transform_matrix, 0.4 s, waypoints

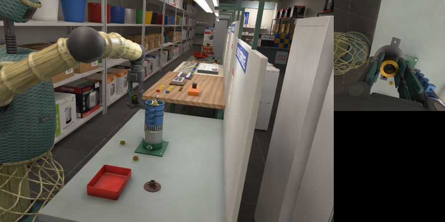R 476 347 973, 0 0 -100, 99 15 0, 36. Base. Camera 1057 -873 1359, -30 90 -32, 94 33 7
matrix: -0.146 0.989 -0.002 0.476 0.989 0.146 0.000 0.347 0.001 -0.002 -1.000 0.973; gripper: 0.036
base: 0.000 0.000 0.000

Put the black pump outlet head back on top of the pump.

matrix: -0.146 0.989 0.001 0.535 0.989 0.146 0.001 0.319 0.001 0.001 -1.000 1.069; gripper: 0.025
